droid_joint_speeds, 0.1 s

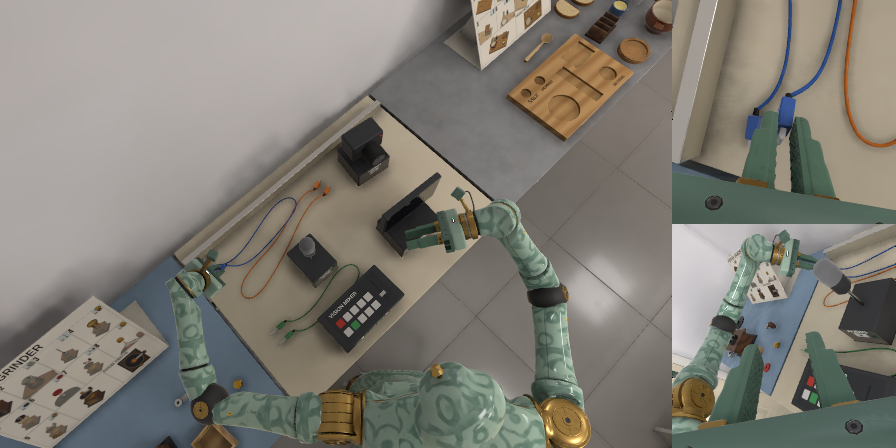R joints 84 13 -40 88 -96 85 -18, 500 73 1176, -18 94 -28, 80 -3 -60, 35. L joints -4 79 29 83 -120 92 -85, 467 624 930, 43 -8 -90, -65 -71 -25, 11. Torso joints 243. Base. Camera 198 209 2129, 33 5 -94, 3 -100 -4

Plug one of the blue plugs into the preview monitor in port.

[0.40, -0.36, -0.46, -0.73, -0.25, 0.14, 0.13, 0.68, 0.89, -0.21, -0.50, 0.21, 0.04, -0.04, -0.24, 1.00, 0.014, 0.000, 0.000, 0.00]
